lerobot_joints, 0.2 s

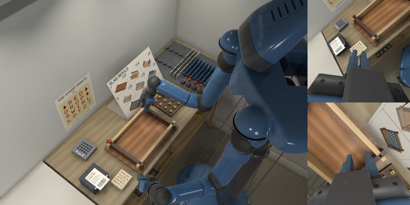R joints 13 4 111 10 -102 -30, 492 -270 146, 25 11 -96, 35 -94 -2, 32. L joints 26 2 117 53 -102 -97, 489 222 242, 44 -65 -62, -88 -17 -45, 10. Torso joints 806. Base. Camera 436 804 1580, 0 -62 -79, -100 -2 2
{"right_j1.pos": 12.5, "right_j2.pos": 3.9, "right_j3.pos": 111.2, "right_j4.pos": 9.5, "right_j5.pos": -101.9, "right_j6.pos": -29.5, "right_grip.pos": 34, "left_j1.pos": 26.0, "left_j2.pos": 1.9, "left_j3.pos": 117.2, "left_j4.pos": 52.5, "left_j5.pos": -101.5, "left_j6.pos": -96.6, "left_grip.pos": 11, "t1.pos": 805.8, "forward.pos": 0.0, "left.pos": 0.0, "turn_left.pos": 0.0}

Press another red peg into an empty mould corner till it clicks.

{"right_j1.pos": 19.1, "right_j2.pos": -0.3, "right_j3.pos": 116.0, "right_j4.pos": 9.0, "right_j5.pos": -102.8, "right_j6.pos": -29.4, "right_grip.pos": 34, "left_j1.pos": 26.0, "left_j2.pos": 1.8, "left_j3.pos": 117.2, "left_j4.pos": 52.5, "left_j5.pos": -101.5, "left_j6.pos": -96.6, "left_grip.pos": 11, "t1.pos": 805.8, "forward.pos": 0.1, "left.pos": 0.0, "turn_left.pos": 0.0}
